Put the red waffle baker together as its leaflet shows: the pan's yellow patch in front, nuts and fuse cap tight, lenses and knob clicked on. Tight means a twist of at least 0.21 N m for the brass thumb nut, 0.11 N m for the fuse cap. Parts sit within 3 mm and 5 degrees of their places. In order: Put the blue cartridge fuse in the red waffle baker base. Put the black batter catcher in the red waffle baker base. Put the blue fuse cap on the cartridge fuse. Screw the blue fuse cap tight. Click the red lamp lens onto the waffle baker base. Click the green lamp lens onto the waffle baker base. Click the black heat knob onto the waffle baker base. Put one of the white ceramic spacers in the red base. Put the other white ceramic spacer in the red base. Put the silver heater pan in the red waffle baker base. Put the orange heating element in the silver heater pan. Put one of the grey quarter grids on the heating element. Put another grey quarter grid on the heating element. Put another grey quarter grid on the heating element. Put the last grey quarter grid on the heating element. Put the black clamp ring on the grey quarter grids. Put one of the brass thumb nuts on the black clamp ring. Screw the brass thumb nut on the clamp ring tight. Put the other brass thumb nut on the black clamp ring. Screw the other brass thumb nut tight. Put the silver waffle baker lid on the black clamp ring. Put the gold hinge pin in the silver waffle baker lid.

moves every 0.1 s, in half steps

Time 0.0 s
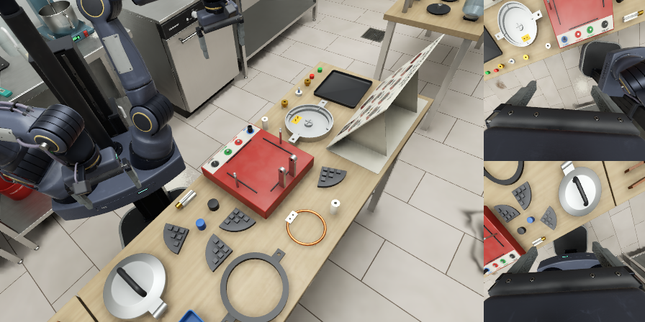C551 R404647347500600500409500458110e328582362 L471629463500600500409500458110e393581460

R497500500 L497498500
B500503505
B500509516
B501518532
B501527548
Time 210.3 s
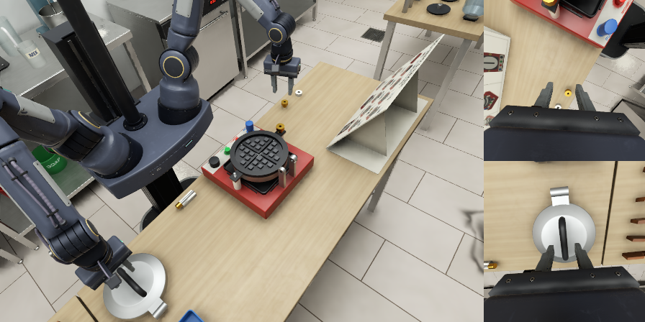C551 R400689312500600500437500422040e371568349 L515674462501600500405501530044e464563490

L508550568500414500500
L509568569501412502500
L509580569500412500500
L509586569500414500500
L507580563500422500500
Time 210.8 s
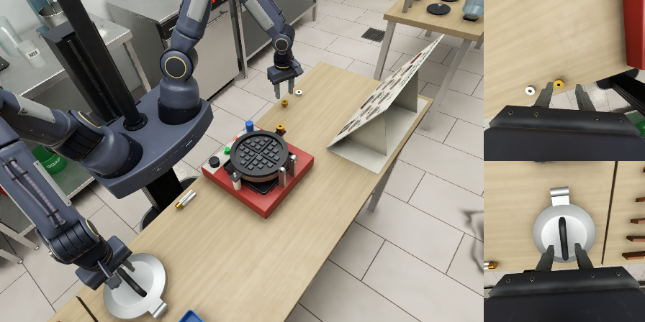C551 R400689312500600500437500422040e371568349 L518691478500600500408500460044e474569490

L506562546502444499500
L501544527502468499500
L497520510500488500500
L498506504500496500500
hold
hold
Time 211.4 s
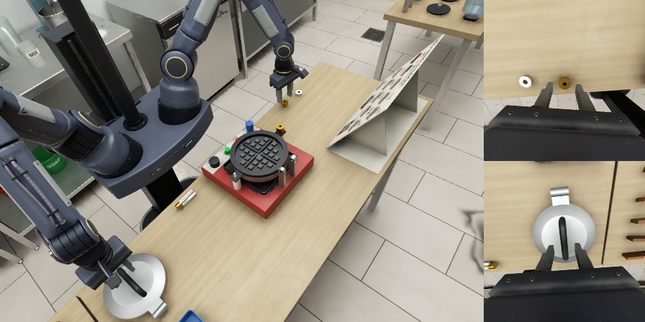C551 R400689312500600500437500422040e371568349 L519702485500600500423500436044e482574490

L499512498
L499526498
L500532500
L498528501
L498516501
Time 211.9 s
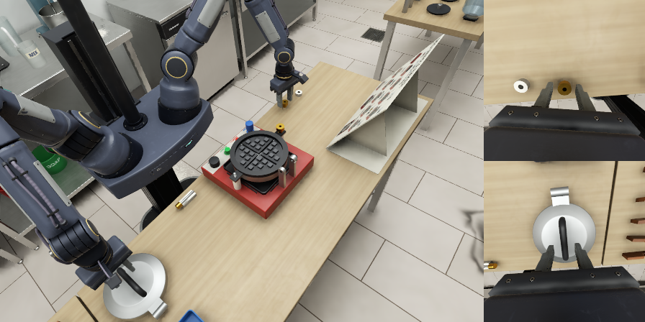C551 R400689312500600500437500422040e371568349 L519708484500600500423500436044e486578489

hold
hold
L498498501499500498460
L498500501499500498460
L497500500500500500460
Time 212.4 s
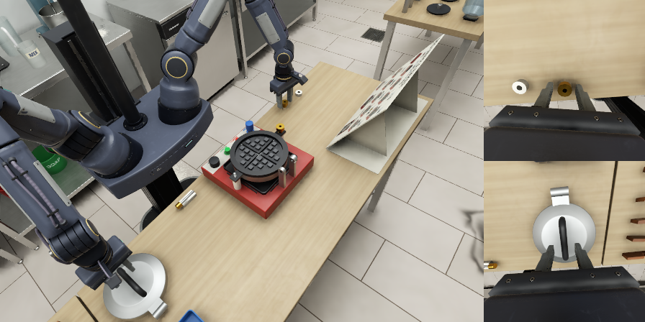C551 R400689312500600500437500422040e371568349 L519708485500600500423500436044e487578490

hold
L500498500500500500460
L498498501
L498498501
hold
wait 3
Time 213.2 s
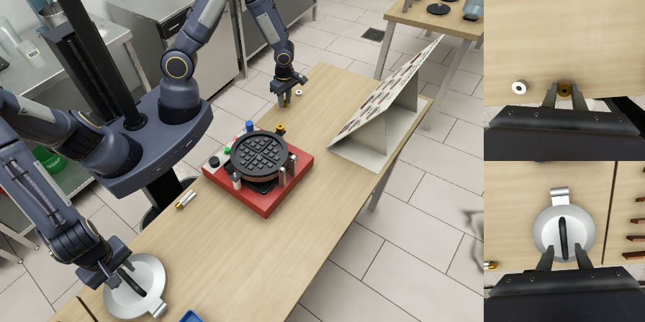C551 R400689312500600500437500422040e371568349 L519708484500600500423500436027e487578489

L497480500
L495460494500494500500
L485436471500476500500
L474422447500456500500
L464414422500438500500
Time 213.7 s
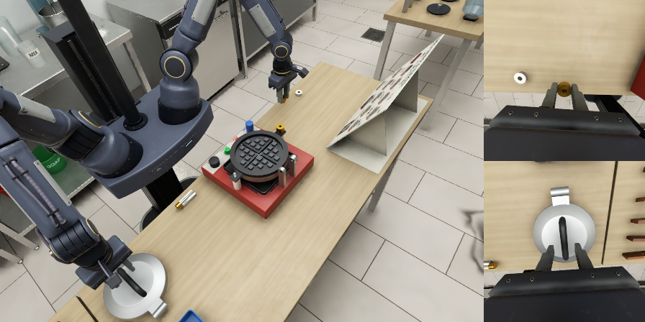C551 R400689312500600500437500422040e371568349 L516697479500600500435500424027e477570486

L457416407500424500500
L455418401500420500500
L454420399498418501500
L452430397498416501500
L452444397498416501500
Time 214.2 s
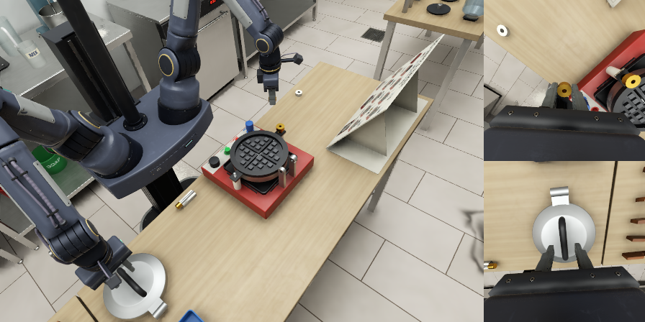C551 R400689312500600500437500422040e371568349 L506677456501600500493500400027e460561484

L454464396498414501500
L453480395498412501500e509498470
L453492395498414501500
L452496397498414501500
L451500396500414500500
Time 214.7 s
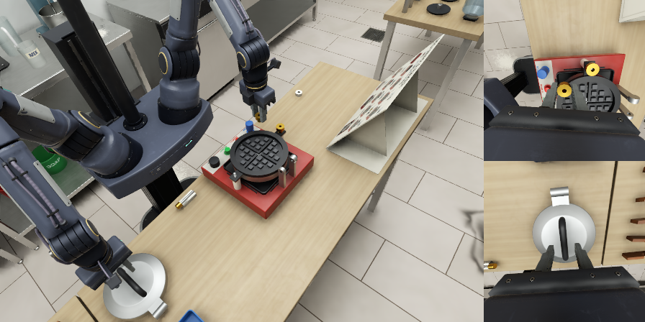C551 R400689312500600500437500422040e371568349 L493671426500600500570500429027e461560475

L452500397499414498500
L452500397497414500500
L454498396497414500500
L454498396500414500500
L454500399500416500500e459510405
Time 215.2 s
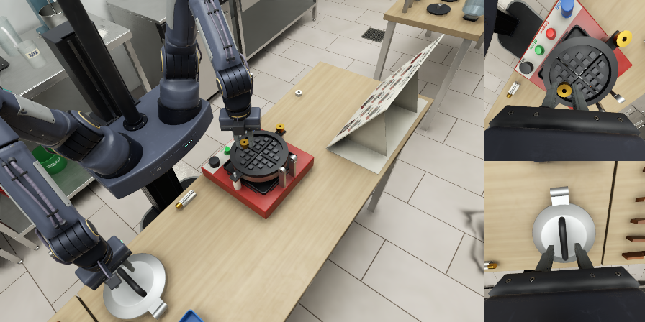C551 R400689312500600500437500422040e371568349 L480671398500600501600500497027e458561453

L458502411500424500500e428510402
L465500426499436498500e394514398
L478506449497456500500e405516417
L489516473496478498500e448518447
L498518491499492498500e483512472
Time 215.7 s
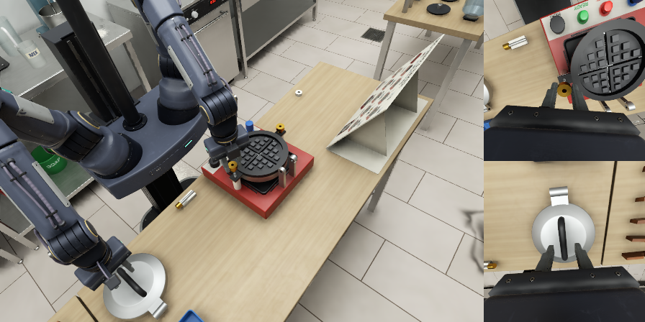C551 R400690311500600500437500422040e371568349 L473673381500600500589500545027e438565431

L500508500500498500500e497506490
hold
hold
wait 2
L501498504
L501500507
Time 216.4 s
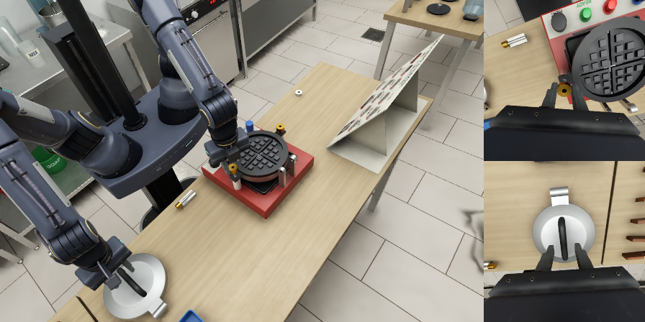C551 R400690312500600500437500422040e371568349 L473674380500600500589500546027e438565430

hold
hold
hold
hold
L500502503
L500506503e493504491
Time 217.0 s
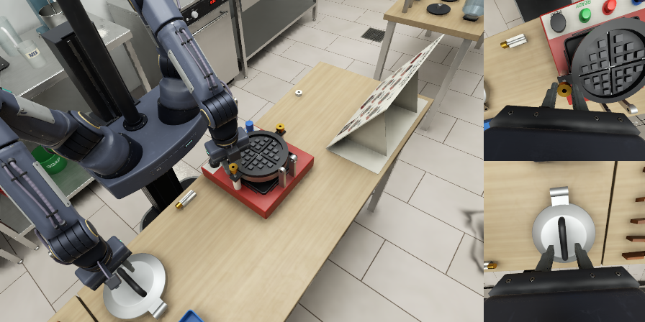C551 R400690312500600500437500422040e371568349 L473675381500600500589500546027e438565430

L498508504e487506487
L498506504e487506487
L500508503e490506487
L500508503e490508487
L500508503e490508487
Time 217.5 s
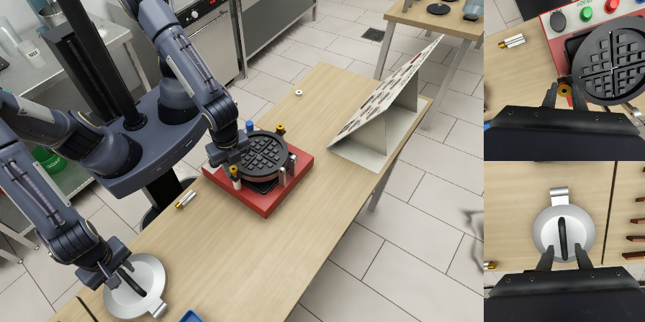C551 R400690312500600500437500422040e371568349 L473677381500600500589500546027e435567427

L500508503e490508487
L500508503e492508486
L500508503e490508487
L500508503e490508487
L500498503e502500499
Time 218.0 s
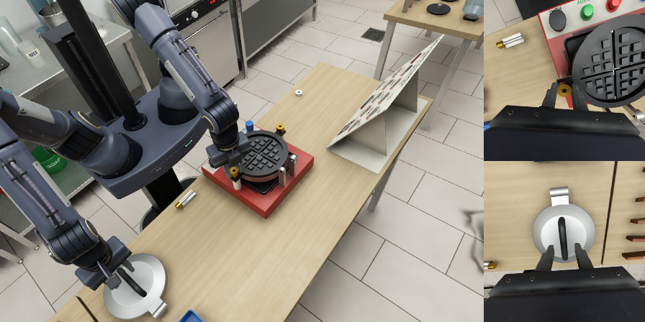C551 R400689312500600500437500422040e371568349 L473679381500600500589500546027e432569424

hold
hold
hold
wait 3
L498500504500524500500
L498500504500562500500
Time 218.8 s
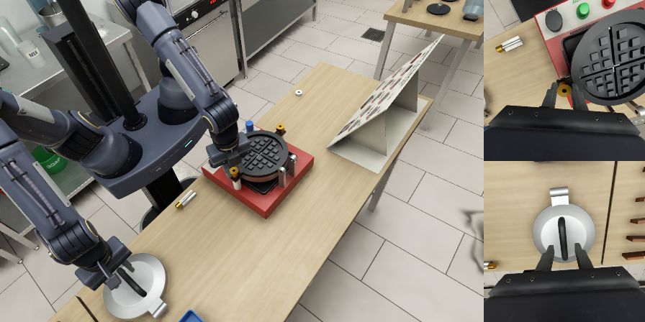C551 R400690311500600500437500422040e371568349 L473679381500600500594499535027e434568425

L498502504500590500500
L500502503500598500500
L500502503500596500500
L500500503501598502500
L500500503501598502500
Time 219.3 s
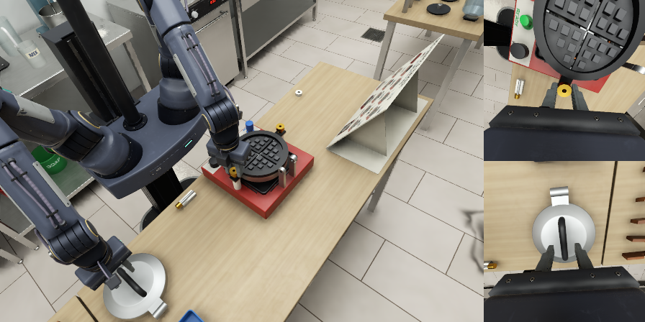C551 R400690312500600500437500422040e371568349 L473679381501600500591499458027e443566430

L500502503498598501500
L500502503498598501500
L500502503501596502500
L498500504500598500500
L498500504500598500500
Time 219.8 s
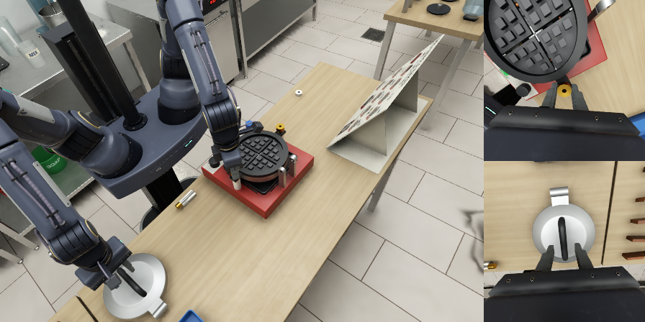C551 R400690311500600500437500422040e371568349 L473679381501600500516499401027e453566434

L498500504501596502500
L498502504501596502500
L498502504500598500500
L498502504500598500500
L498500504501598502500
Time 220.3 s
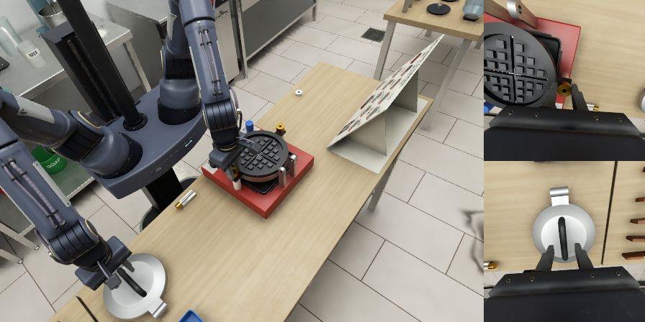C551 R400690312500600500437500422040e371568349 L473679381500600499435500424027e461567438

L498500504501598502500
L498500504500600500500
L498502504500598500500
L498500504500598500500
L498502504500598500500
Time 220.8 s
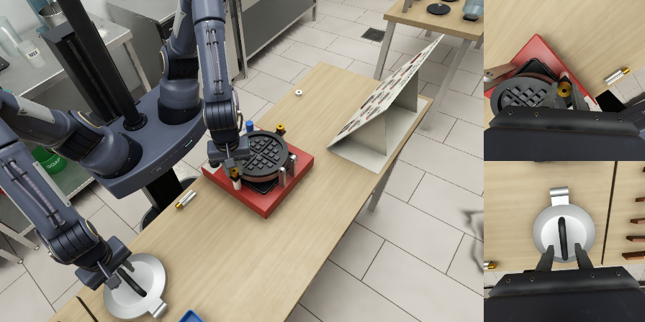C551 R400689312500600500437500422040e371568349 L473679381500600500400500495026e469570441

L498502504500598500500
L498502504500598500500
L497500502500598500500
L497500502502600499500
L497500502500598500500
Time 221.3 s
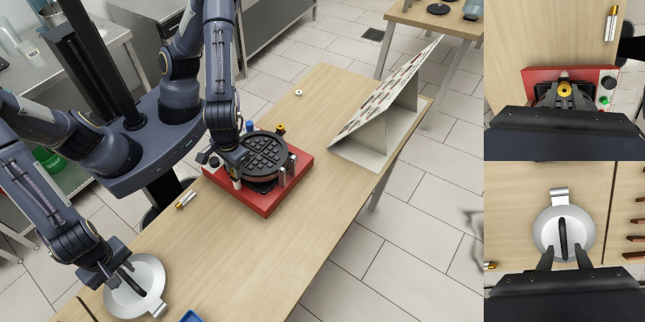C551 R400690312500600500437500422040e371568349 L473679381500600500440500580025e476573444

L497500502500596500500
L497500502500596500500
L497502502500598500500
L497502502500600500500
L497500505500600500500
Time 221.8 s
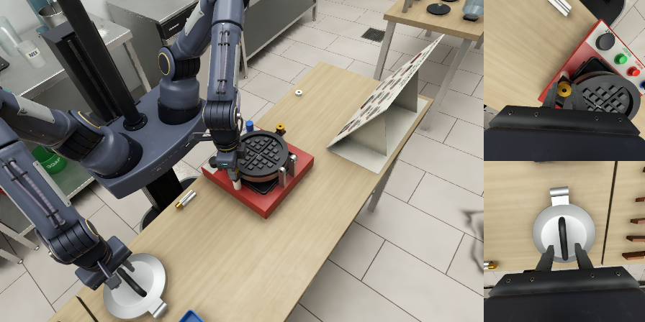C551 R400689312500600500437500422040e371568349 L473679381500600500524500597025e483577446

L497502505500596500500
L497502505500598500500
L497502505500598500500
L497500505501598502500
L497500505501598502500
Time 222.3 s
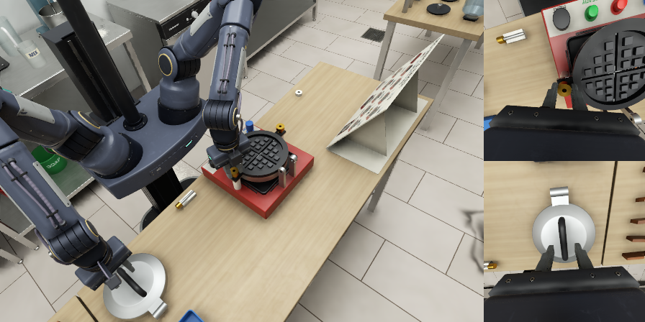C551 R400690312500600500437500422040e371568349 L473679381500600499590500543025e489582448

L497500505500598500500
L499502506502596499500
L499502506502576499500
L499502506501538502500
hold
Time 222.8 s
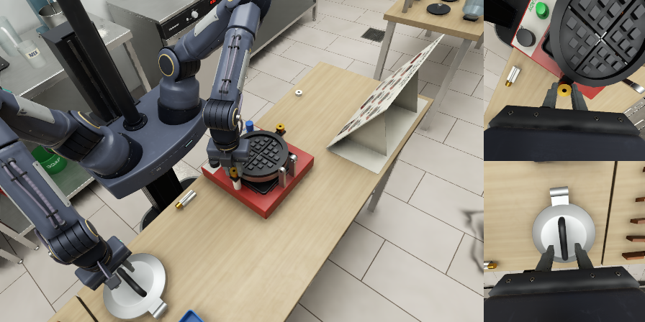C551 R400689312500600500437500422040e371568349 L473679381500600499599500483025e494587449

hold
hold
L500498503500500500500
hold
hold
hold
L500498503500500500500
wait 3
L500498503500500500510
hold
hold
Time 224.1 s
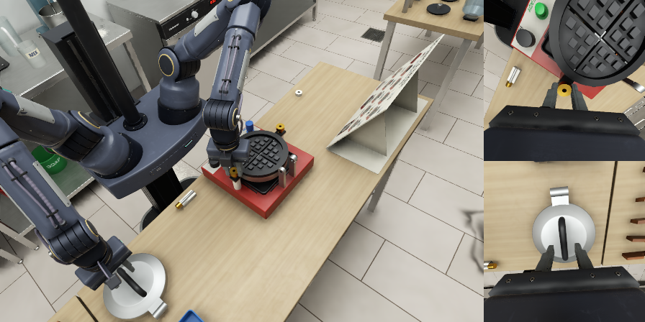C551 R400689312500600500437500422040e371568349 L473679381500600499598500482025e494587449

hold
hold
hold
L498500501500488500500
L498502504500450500500
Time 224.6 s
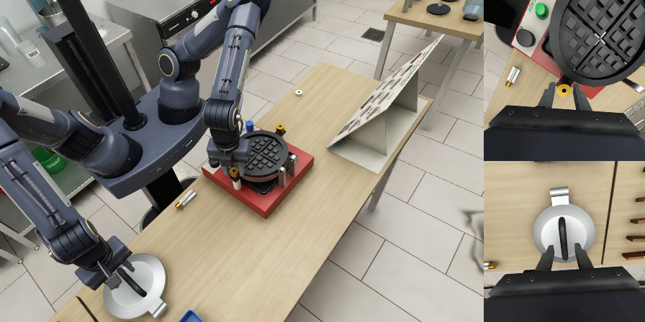C551 R400689312500600500437500422040e371568349 L473679381500600499599500485035e493587449

L498502504500412500500
L498500504500396500500
L500498503500392500500
L500498503500392500500
L498498501500392500500
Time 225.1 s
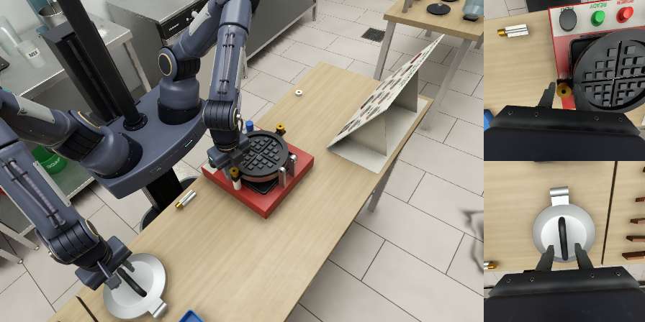C551 R400689312500600500437500422040e371568349 L473680381500600500573500568035e487581447

L498498501500392500500
L498498501500390500500
L500498503500390500500
L500500503500394500500
L500500503500392500500
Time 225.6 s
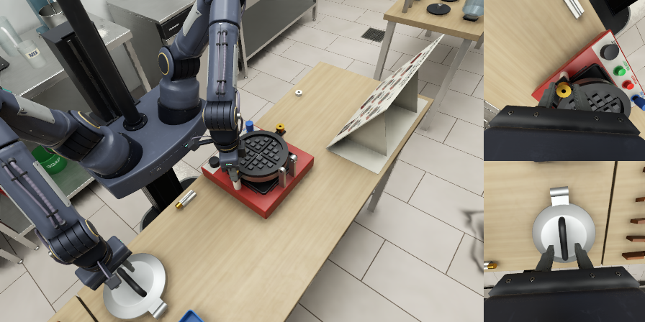C551 R400689312500600500437500422040e371568349 L473680381500600500485500599035e480576445

L500498503500390500500
L500498503500392500500
L498498501500392500500
L498498501500394500500
L498498501500392500500
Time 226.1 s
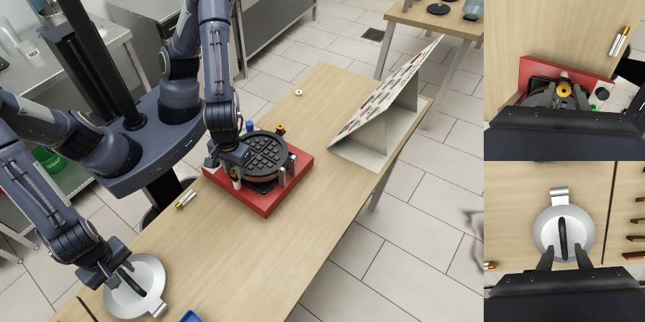C551 R400689312500600500437500422040e371568349 L473680381500600500409500542035e472571442

L500498503500392500500
L500498503500392500500
L500500503500390500500
L500500503500392500500
L500500503500392500500
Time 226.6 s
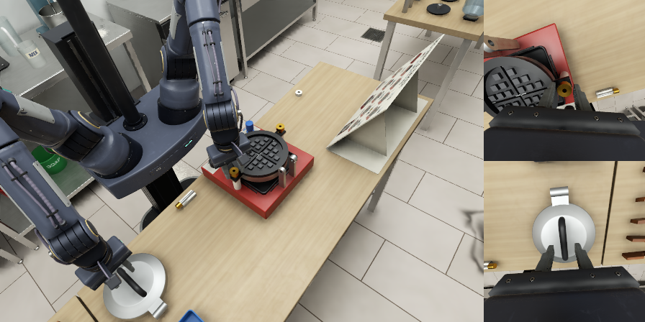C551 R400689312500600500437500422040e371568349 L473680381500600500415500448035e464568439

L498498501500392500500
L498498501500392500500
L500498503500392500500
L500500503500392500500
L500500503500392500500
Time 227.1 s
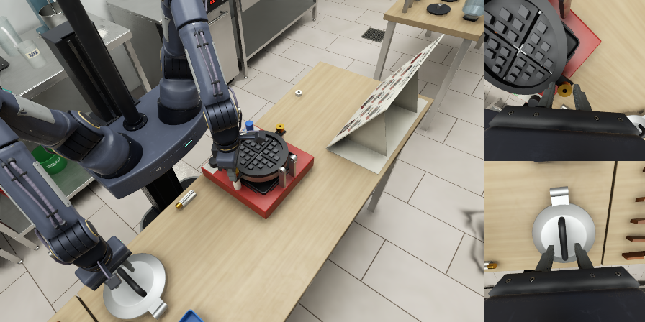C551 R400689312500600500437500422040e371568349 L473680381500600500496500400035e455566435

L500498503499392498500
L500498503499390498500
L500500503500392500500
L500500503500394500500e468504482
L500498503500392500500
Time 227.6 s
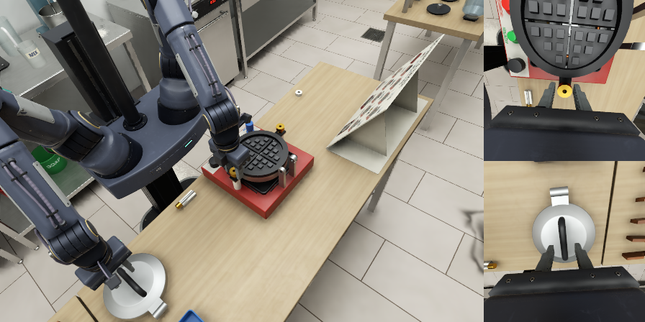C551 R400690312500600500437500422040e371568349 L473680381500600500581500441035e445566430

L500498503500402500500
L500498500500438500500
hold
hold
L499500506500500500465
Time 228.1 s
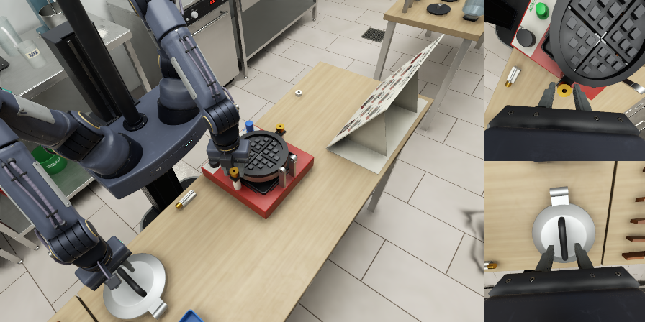C551 R400690312500600500437500422040e371568349 L473680381500600500599500483035e440567427

hold
L500498503
hold
hold
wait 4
L498498501499508498500
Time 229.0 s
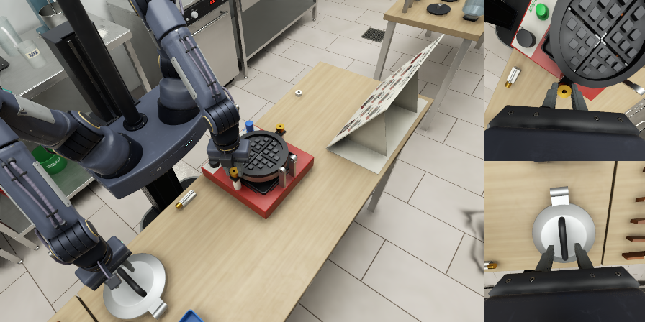C551 R400689312500600500437500422040e371568349 L473680381500600500599500484025e440567427

L498498501499544498500
L498498501500584500500
L498498501500604500500
L498498501498608501500
L497498502498610501500
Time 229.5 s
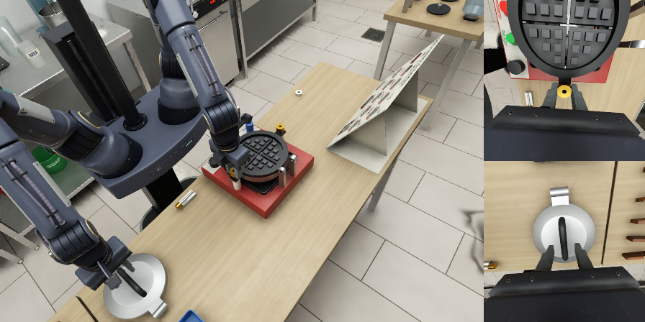C551 R400689312500600500437500422040e371568349 L473680381501600500565500424025e447566431

L497498502500608500500
L497498502500610500500
L497498502501612502500
L497498502501610502500
L498498504501608502500
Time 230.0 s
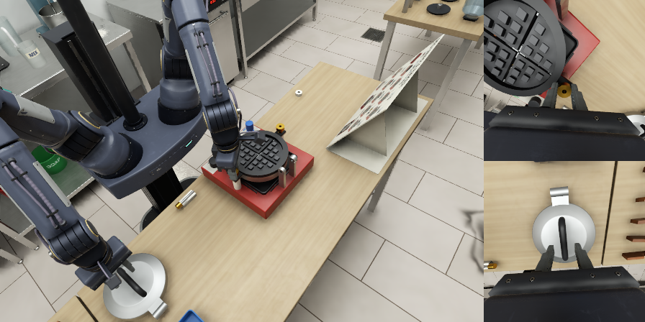C551 R400689312500600500437500422040e371568349 L473680381501600500474500403025e457567436

L498498504501610502500
L498498504501610502500
L497498505501610502500
L498498504500610500500
L498498504500608500500
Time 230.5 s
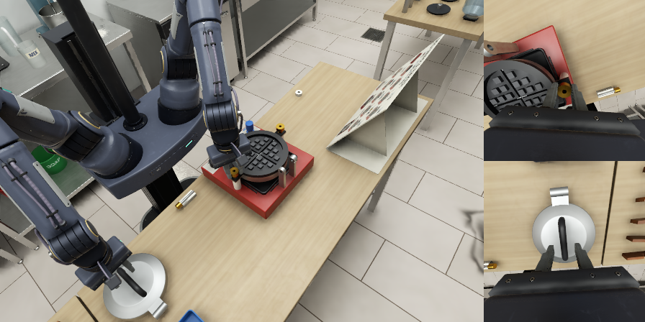C551 R400690311500600500437500422040e371568349 L473680381500600499405500469025e466569440

L498498504500608500500
L499498506502606499500
L499498506502606499500
L499498506502608499500
L499498506500608500500
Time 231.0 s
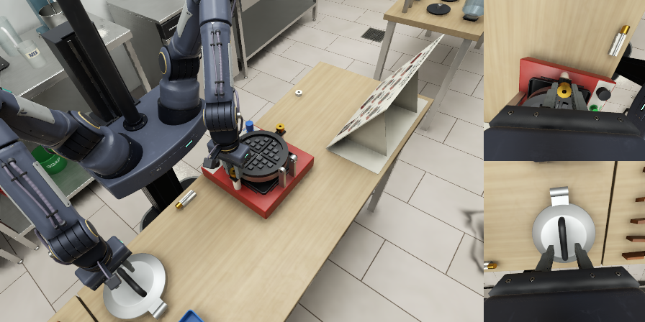C551 R400690311500600500437500422040e371568349 L473680381500600500421500561025e474573443

L499498506500610500500
L501498504502608499500
L501498504502610499500
L501498504500608500500
L500498503500608500500
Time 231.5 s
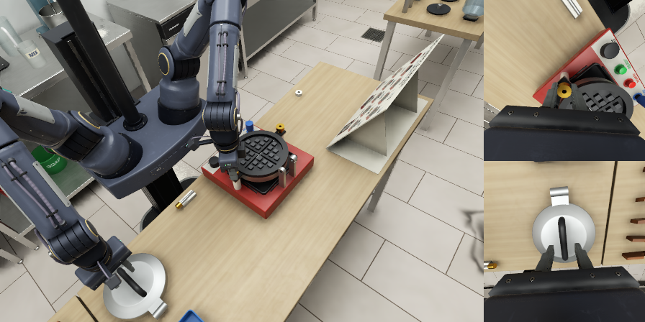C551 R400689312500600500437500422040e371568349 L473680381500600500508500600025e482577445

L500498503500608500500
L500498503500610500500
L500498503500610500500
L500498503500608500500
L500498503500610500500
